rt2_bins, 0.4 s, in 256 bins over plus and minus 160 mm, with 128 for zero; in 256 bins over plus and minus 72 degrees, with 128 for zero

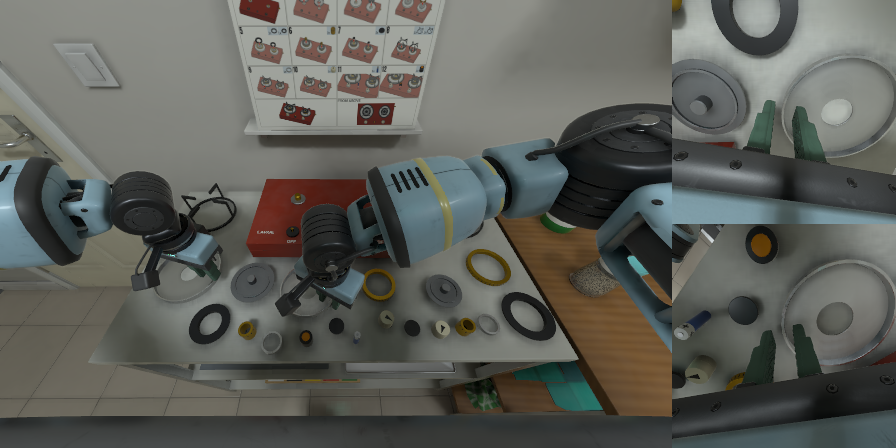R 403 12 27, 0 0 -100, 51 86 1, 21. L 456 273 42, 0 -1 -100, 27 96 -1, 21. Base. Head 0 50. Camera 220 0 482, 64 0 -76, 0 -100 0

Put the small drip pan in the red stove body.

0 128 128 120 127 128 128 206 128 128 128 128 128 128 207 128 128 128 128 128
